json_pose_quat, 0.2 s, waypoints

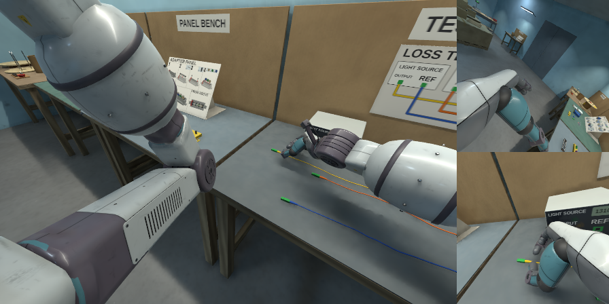R 888 140 29, 11 69 -71, 99 -16 0, 9, tips 24 37 133, 26 78 135, 9 54 93. L 396 573 446, 58 70 -42, 77 -63 0, 119, tips 21 14 152, 30 -130 154, 6 -130 154. Base. Camera 254 43 446, 71 40 -58, 49 -87 0
{"right": {"position": [0.888, 0.140, 0.029], "rotation": [0.247, -0.704, -0.601, -0.287], "gripper": 0.009, "thumb": [0.024, 0.037, 0.133], "index": [0.026, 0.078, 0.135], "middle": [0.009, 0.054, 0.093]}, "left": {"position": [0.396, 0.573, 0.446], "rotation": [0.231, -0.761, -0.359, -0.489], "gripper": 0.119, "thumb": [0.021, 0.014, 0.152], "index": [0.030, -0.130, 0.154], "middle": [0.006, -0.130, 0.154]}, "base": [0.000, 0.000, 0.000]}

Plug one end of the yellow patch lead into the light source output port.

{"right": {"position": [0.904, 0.165, 0.009], "gripper": 0.003, "thumb": [0.024, 0.040, 0.133], "index": [0.026, 0.076, 0.135], "middle": [0.009, 0.055, 0.093]}}
